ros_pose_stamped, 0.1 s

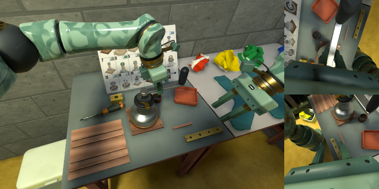R 463 -212 954, -10 57 -81, 99 16 -1, 44. L 548 -16 954, 9 -22 -97, -93 -37 0, 21. Base. Head 6 46. Camera 180 8 1296, 69 7 -72, 10 -100 0
right_pose: {position: {x: 0.4628, y: -0.2123, z: 0.9539}, orientation: {x: -0.620, y: -0.723, z: -0.195, w: 0.235}}
right_gripper: {position: 0.0439}
left_pose: {position: {x: 0.5481, y: -0.0160, z: 0.9545}, orientation: {x: 0.823, y: -0.555, z: 0.099, w: 0.067}}
left_gripper: {position: 0.0215}
base: {forward: 0.0000, left: 0.0000, turn_left: 0.000}
head: {pan: 0.100, tilt: 0.797}

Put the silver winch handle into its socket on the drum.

right_pose: {position: {x: 0.4626, y: -0.2122, z: 0.9540}, orientation: {x: -0.620, y: -0.723, z: -0.195, w: 0.235}}
left_pose: {position: {x: 0.5484, y: -0.0162, z: 0.9530}, orientation: {x: 0.823, y: -0.555, z: 0.100, w: 0.068}}
left_gripper: {position: 0.0109}
head: {pan: 0.102, tilt: 0.797}
